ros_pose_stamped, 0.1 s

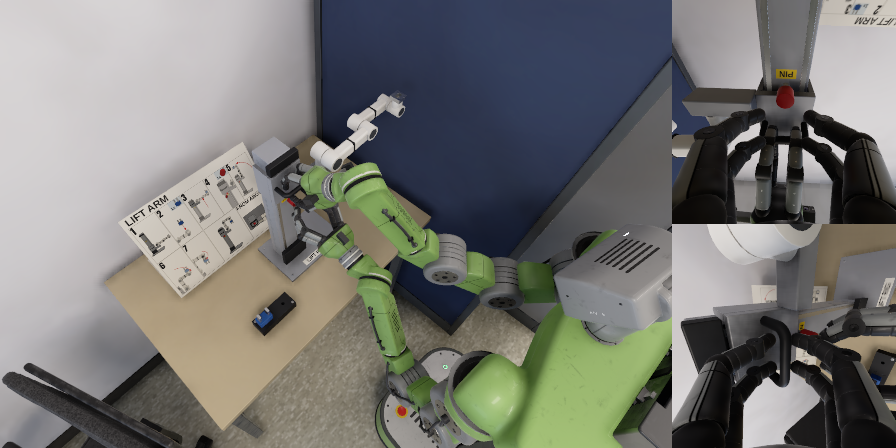R 664 168 1133, 75 12 -65, -64 -11 -76, 15, tips 19 -16 146, 18 15 146, -18 15 146, -18 -17 146. L 631 165 1085, 94 9 33, -10 100 0, 42, tips 18 29 147, 18 -29 147, -18 -30 147, -18 29 147. Base. Camera 164 486 1860, 41 -37 -83, -65 -76 2
right_pose: {position: {x: 0.6641, y: 0.1684, z: 1.1328}, orientation: {x: -0.694, y: 0.585, z: -0.274, w: 0.318}}
right_gripper: {position: 0.0152}
right_thumb: {thumb_x: 0.0187, thumb_y: -0.0162, thumb_z: 0.1463}
right_index: {index_x: 0.0184, index_y: 0.0150, index_z: 0.1458}
right_middle: {middle_x: -0.0184, middle_y: 0.0152, middle_z: 0.1465}
right_ring: {ring_x: -0.0184, ring_y: -0.0168, ring_z: 0.1463}
left_pose: {position: {x: 0.6312, y: 0.1647, z: 1.0854}, orientation: {x: -0.028, y: 0.579, z: 0.039, w: 0.814}}
left_gripper: {position: 0.0417}
left_thumb: {thumb_x: 0.0180, thumb_y: 0.0290, thumb_z: 0.1468}
left_index: {index_x: 0.0184, index_y: -0.0287, index_z: 0.1471}
left_middle: {middle_x: -0.0184, middle_y: -0.0297, middle_z: 0.1469}
left_ring: {ring_x: -0.0184, ring_y: 0.0290, ring_z: 0.1467}
base: {forward: 0.0000, left: 0.0000, turn_left: 0.000}

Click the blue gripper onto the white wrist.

right_pose: {position: {x: 0.6645, y: 0.1683, z: 1.1321}, orientation: {x: -0.694, y: 0.585, z: -0.274, w: 0.319}}
right_gripper: {position: 0.0092}
right_thumb: {thumb_x: 0.0187, thumb_y: -0.0122, thumb_z: 0.1463}
right_index: {index_x: 0.0184, index_y: 0.0119, index_z: 0.1463}
right_middle: {middle_x: -0.0184, middle_y: 0.0102, middle_z: 0.1465}
right_ring: {ring_x: -0.0184, ring_y: -0.0128, ring_z: 0.1463}
left_pose: {position: {x: 0.6453, y: 0.1666, z: 1.0857}, orientation: {x: -0.029, y: 0.583, z: 0.042, w: 0.811}}
left_gripper: {position: 0.0415}
left_thumb: {thumb_x: 0.0180, thumb_y: 0.0291, thumb_z: 0.1468}
left_index: {index_x: 0.0184, index_y: -0.0289, index_z: 0.1471}
left_middle: {middle_x: -0.0184, middle_y: -0.0288, middle_z: 0.1468}
base: {forward: -0.0002, left: 0.0000, turn_left: 0.000}
